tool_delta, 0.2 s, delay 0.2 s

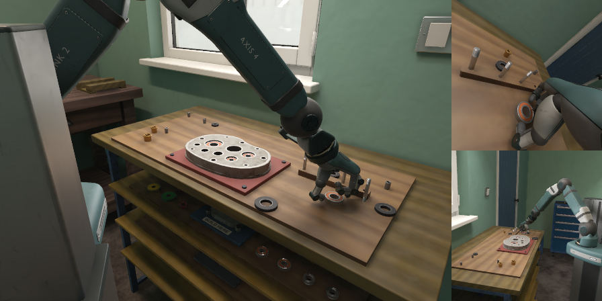R 249 370 554, 0 100 0, 98 0 21, 32, tips 16 14 108, 16 79 109, 6 44 74. Base. Camera 385, 0 41 91, 100 -1 0

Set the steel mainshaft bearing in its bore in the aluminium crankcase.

R500500503500500500496t501505498i501495499m500500500 B500500500
